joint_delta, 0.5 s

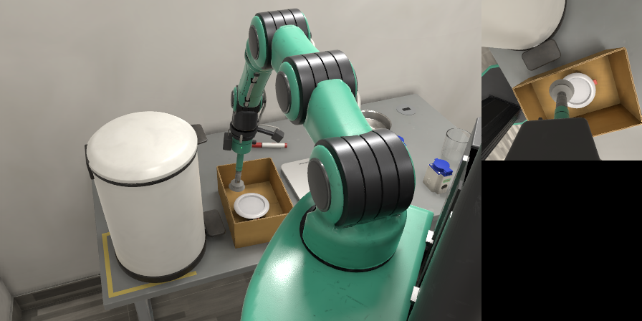R joints 47 75 2 70 11 35 -82, 430 -357 131, 7 9 -99, 42 -91 -5, 40. Torso joints 890. Camera -5 437 982, 36 -68 -64, -89 -46 -1

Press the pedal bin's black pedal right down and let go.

R463502517501638507421500
